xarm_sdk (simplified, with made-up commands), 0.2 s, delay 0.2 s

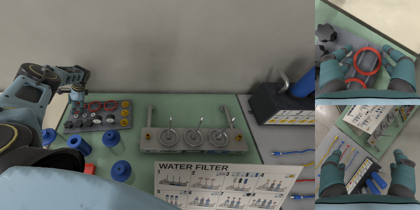R 375 -435 1254, 12 47 -88, 34 81 48, 112, tips 19 -66 131, 19 66 131, -19 66 131, -19 -66 131. L 347 640 837, -41 29 -87, 59 81 0, 65, tips 19 41 131, 19 -40 131, -19 -43 131, -19 43 131. Base. Head 25 54. Camera 119 31 1499, 53 25 -81, 42 -91 0
right.set_servo_cartesian([374.7, -434.5, 1254.4, 151.5, -3.6, 159.1])
right.set_gripper_position(850)
right.move_thumb(18.6, -65.9, 131.2)
right.move_index(18.6, 65.7, 131.2)
right.move_middle(-18.6, 65.7, 131.2)
right.move_ring(-18.6, -65.7, 131.2)
left.set_servo_cartesian([347.2, 640.2, 836.8, -180.0, -30.0, 144.2])
left.set_gripper_position(494)
left.move_thumb(18.6, 40.9, 131.1)
left.move_index(18.6, -40.2, 131.1)
left.move_middle(-18.6, -42.9, 131.2)
left.move_ring(-18.6, 43.1, 131.3)
base.move(0.0, 0.0, 0.0)
head.move(24.9, 54.2)

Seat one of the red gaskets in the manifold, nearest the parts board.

right.set_servo_cartesian([374.7, -434.3, 1254.4, 151.5, -3.6, 159.1])
left.set_servo_cartesian([347.4, 640.2, 863.2, -180.0, -30.0, 144.2])
left.set_gripper_position(503)
left.move_thumb(18.6, 41.5, 131.3)
left.move_index(18.6, -40.8, 131.1)
left.move_middle(-18.6, -39.4, 131.2)
left.move_ring(-18.6, 38.0, 130.3)
base.move(0.1, 0.0, 0.0)
